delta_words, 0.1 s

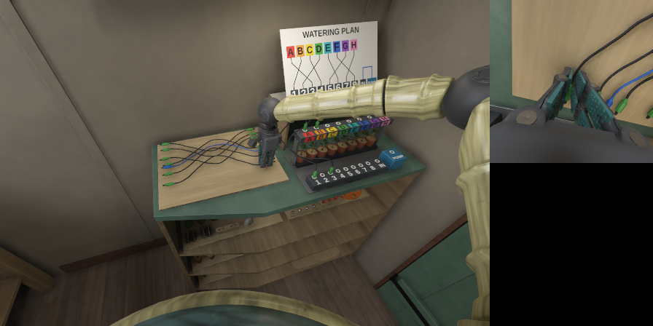R 83 612 636, 0 100 0, -29 0 96, 10. Base. Camera 1519, 0 70 72, 100 0 0

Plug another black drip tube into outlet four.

R right 0 tipaway 0 close 10 B500500500
